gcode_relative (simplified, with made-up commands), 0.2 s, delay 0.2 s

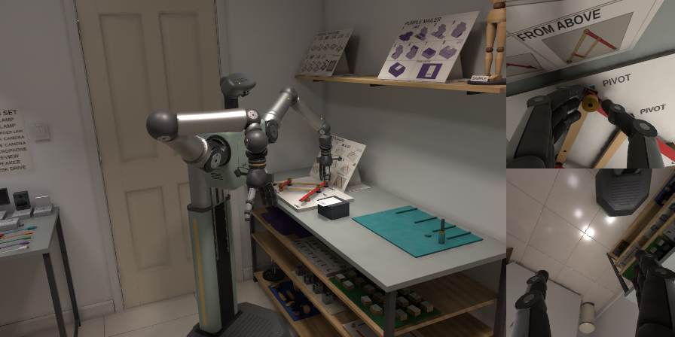R 378 -346 296, 0 -1 -100, 0 100 -1, 126, tips 0 -75 145, 23 74 147, 0 74 147, -23 74 147. L 198 715 72, 0 -1 -100, 54 -84 1, 33, tips 0 26 145, 23 -21 146, 0 -24 147, -23 -21 146. Base. Camera 1055 -1448 800, -51 82 -27, 85 52 -5

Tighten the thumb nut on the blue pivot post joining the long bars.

T2 G91 G1 X0.0 Y0.3 Z-0.1 A0.0 B0.0 C5.5 S32.2
